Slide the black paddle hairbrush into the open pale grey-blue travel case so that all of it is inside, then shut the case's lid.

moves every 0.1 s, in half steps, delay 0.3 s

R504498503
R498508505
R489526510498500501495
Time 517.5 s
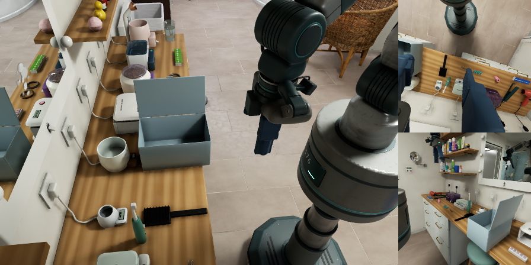C544 R532608351501600500511500401090e607507397

R473552518
R462576526497500499492
R451590532496500500500
R448596534496500500491
R447596536496500500500
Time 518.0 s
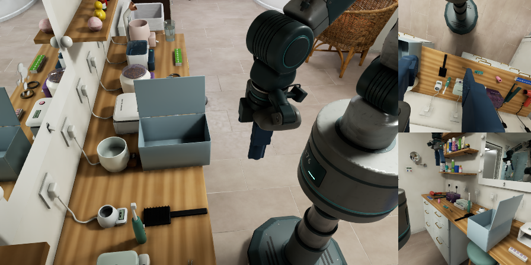C544 R528615353501600500511499401081e604508396

R445594537494500501491
R443594538
R442592536495500503491
R444594536495498503500
R444594536494500501492
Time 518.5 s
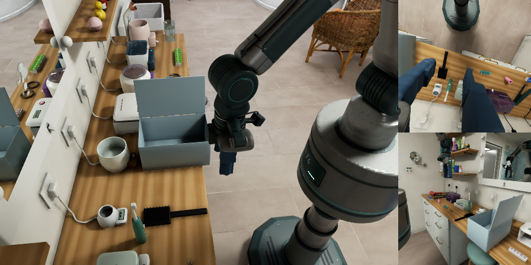C544 R514639361502600495511495401059e585515392

R444594536494500501500
R444596536494500501493
R448596534495500503500
R449598533495500503500
R452600529
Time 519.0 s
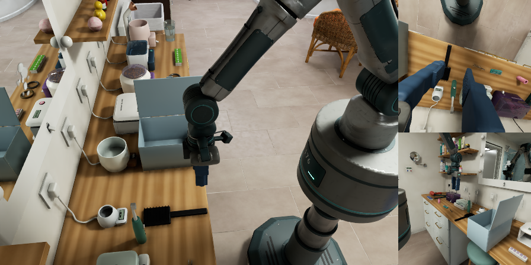C544 R500664370503599490511490401037e563528392

R456602527496500502500
R461604525496500500500
R466606522494500501500
R472608516
R480608513496500502500
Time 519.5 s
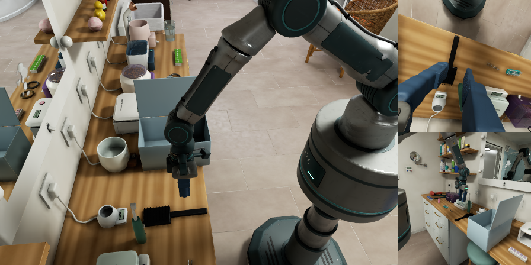C544 R487690377503599486511486402035e544548395

R488592506
R494568505
R498536501
hold
hold
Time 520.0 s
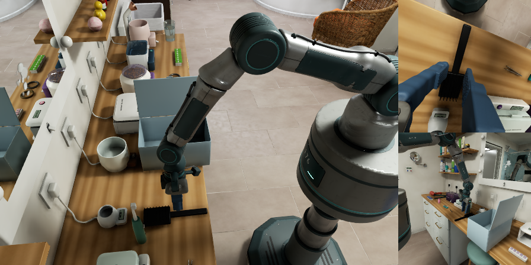C544 R481716381503598483512482402035e532571398

hold
hold
hold
hold
R503496501
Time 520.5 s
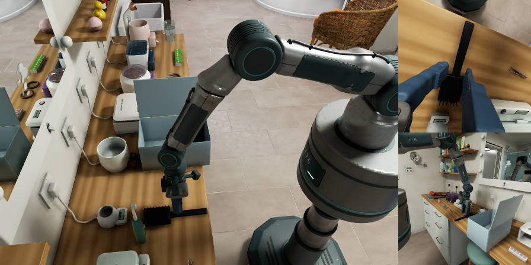C544 R481719381503598483512483402035e530575398

hold
R503496501
hold
hold
R504508498
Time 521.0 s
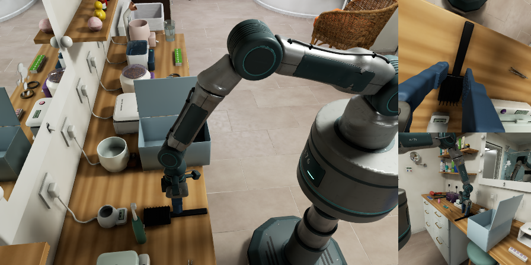C544 R481719381503598483512483402035e530575398

R503520496
R504532495
R503534496
R504534498
R502530499499500503493
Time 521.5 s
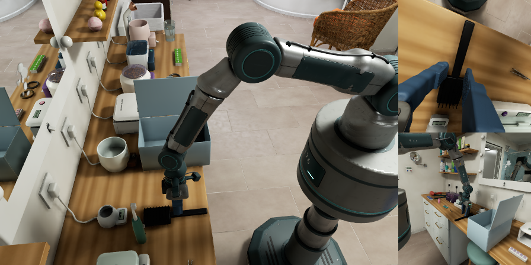C544 R481722380503598483512483402035e530576398

R504524503
R503516505500500500500
R501508506
hold
hold
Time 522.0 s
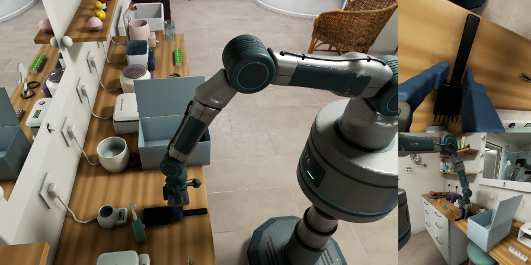C544 R482730380502598482512482402028e528583397

R500498500501500502486
hold
R502498499
hold
hold
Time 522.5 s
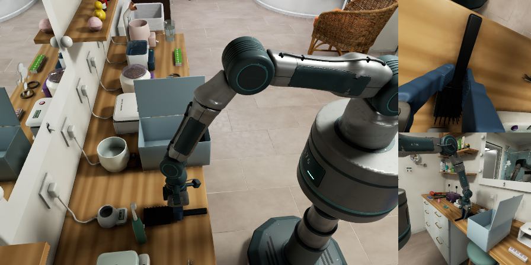C544 R482731381502599483512483402022e528584397

hold
R503478501
R504456503
R501424506
R501406515
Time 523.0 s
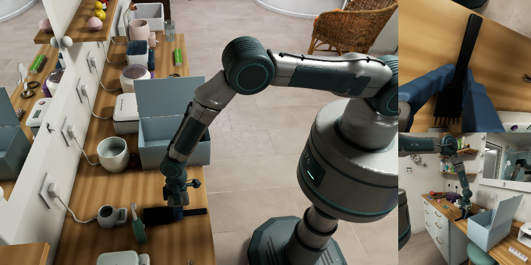C544 R482730380502599483512483402021e528584397

R498394530
R500396547499500498500
R500406565
R498416580
R496430592
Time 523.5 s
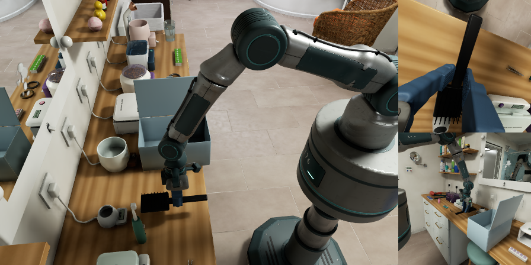C544 R481710385501599483512483402021e532569400

R496440601
R496452606
R496460610
R495470613
R497478612
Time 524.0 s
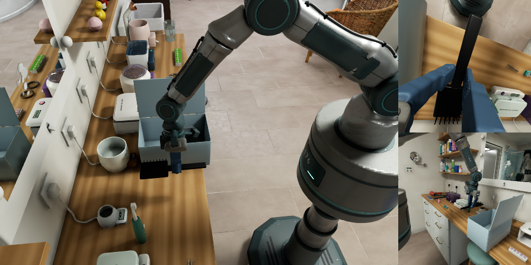C544 R480692406502598482512482402021e539555413

R497484612
R497490612
R495496608
R497500598
R498500575
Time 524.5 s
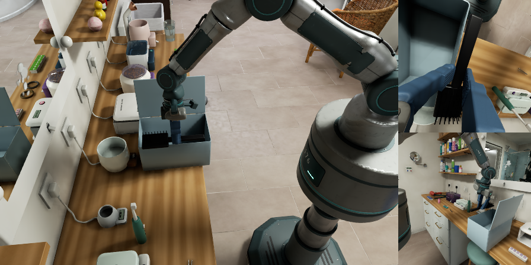C544 R479686435502598482512482402021e542554429

R499500550
R500500522
hold
hold
R504496498
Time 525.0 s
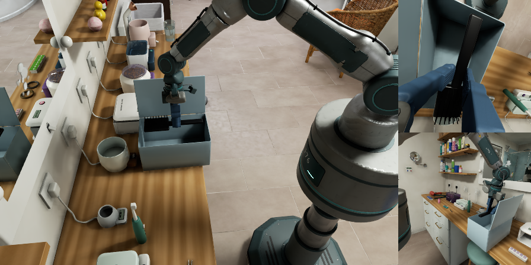C544 R477687455502598482512482402021e542559441

hold
hold
hold
R503496496
hold
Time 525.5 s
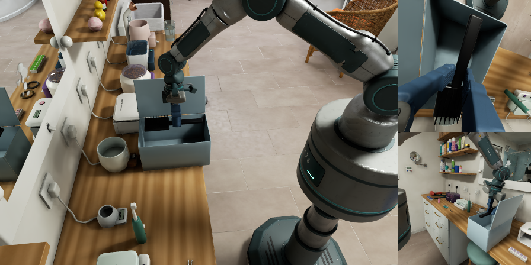C544 R478687455502598482512482402021e542559441

R503496496
hold
hold
R503514496
R502534495
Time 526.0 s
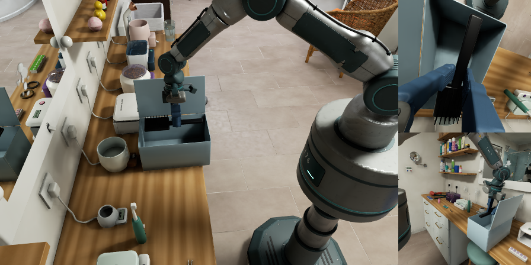C544 R478687455502598482512482402021e542559441

R498562492
R495578491
R498592492
R502592495
R502586499
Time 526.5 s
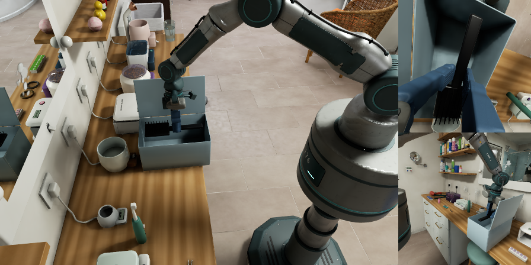C544 R477696454503598482512482402021e540564442

R503578501
R504566498
R504554498
R502540499
R502530499
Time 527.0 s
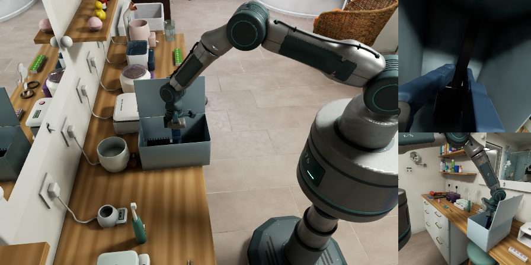C544 R477719454503598482512482402021e534581443

R502522499
R504518498501500502510
R501508497
hold
R502496499
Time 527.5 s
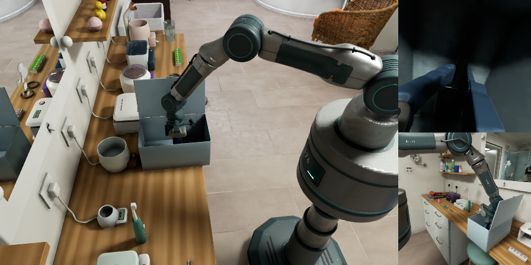C544 R477728453503598482512482402021e532590444

hold
hold
hold
R502480495
R503458492
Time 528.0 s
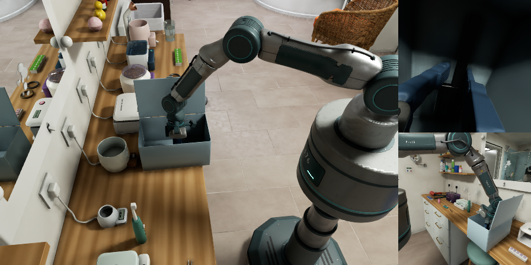C544 R477729453502598483512483402031e532591444

R502424495
R504404498
R500388504
R501384506
R500384509
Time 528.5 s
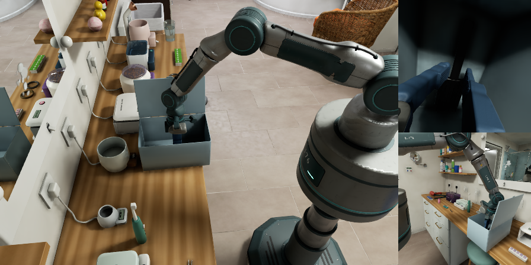C544 R477720453502599483512483402031e533585443

R499384512502500499500
R499386516504500500500
R498386519506500499500
R498386523508500498500
R497388529509500500500
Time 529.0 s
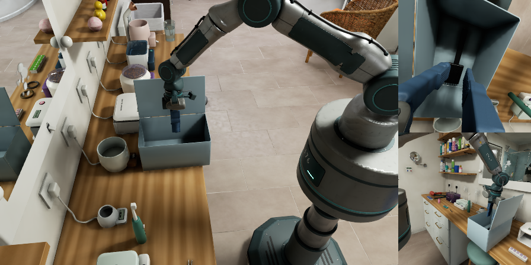C544 R476691455501599484512484402031e540564442

R497390538507500501500
R496394545507500501500
R494398555509500500500
R492408563509500500500
R492422576509500500500
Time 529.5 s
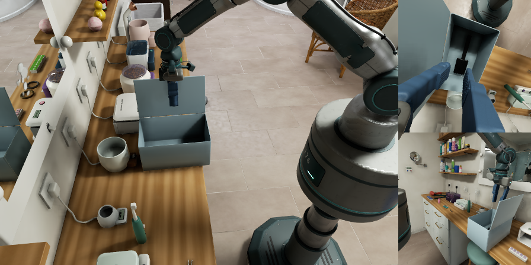C544 R475664463501600490512490401031e549549440

R491440588507500501500
R490474595507500501500
R490508590507500501500
R494546571
R497568551
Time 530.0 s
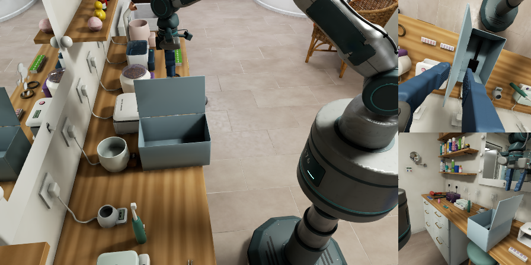C544 R473645482500600497512497401031e553545444

R499568525
R501550511
R502522499
hold
hold
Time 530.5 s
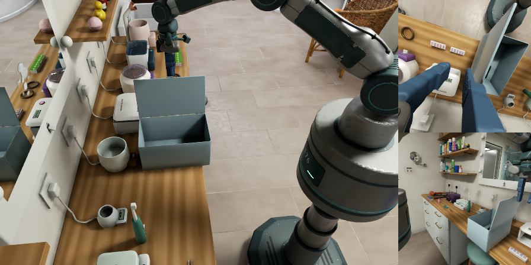C544 R471658496500600499512499401031e549558453

R502498499
hold
R504496491
R506488477
R508482455
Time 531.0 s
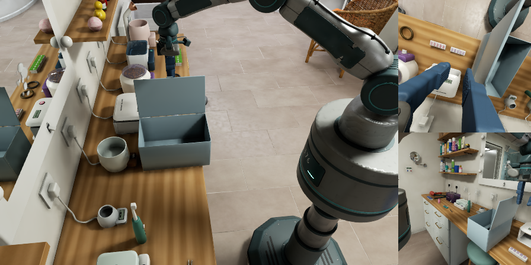C544 R471660497500600500512500401031e548559453

R511480434
R513484417
R514492405
R514504401
R514516401
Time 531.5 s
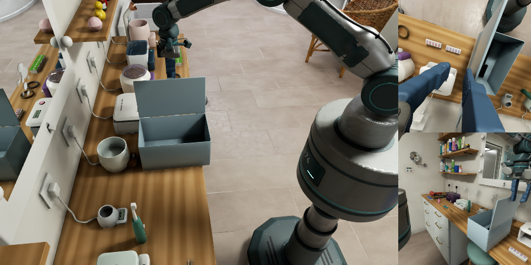C544 R472657487500600500512500401031e549554449

R514530405
R514542409
R513554417
R511564425
R510570436
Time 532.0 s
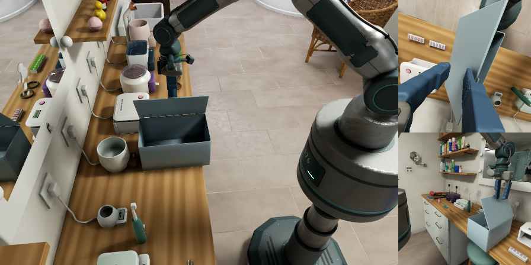C544 R475662463500600500512500401031e551545437

R509574448
R508570460
R506562472
R504548482
R503538489
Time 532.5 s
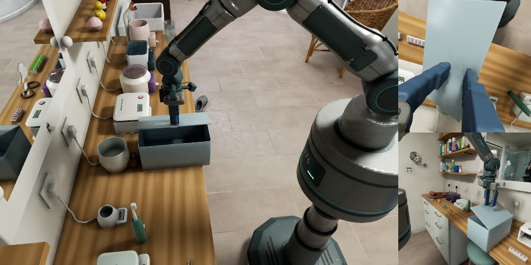C544 R477679447500600500512500401031e546549430

R504530494
R504524495
R503518496
R503516496
R503518496
